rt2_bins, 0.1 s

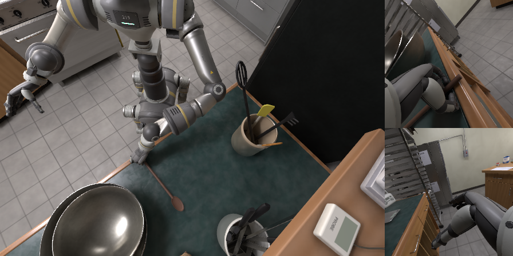R 517 -321 222, 81 19 -56, 28 -96 8, 81, tips 13 -10 103, 18 89 104, 3 90 105, -11 90 102, -24 88 86. L 597 70 -2, 5 6 -100, -73 69 0, 15, tips 14 -20 90, 14 -59 91, 5 -37 63, -9 -34 56, -18 -33 51. Camera 744 276 820, -37 2 -93, -9 99 6

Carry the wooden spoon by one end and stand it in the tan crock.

0 128 128 128 128 128 128 0 128 128 128 128 128 128 128 128 128 128 128 128 128 128 128 128 128 128 128 128 128 229 128 127 128 128 130 128 128 128 128 128 128 128 128 128 128
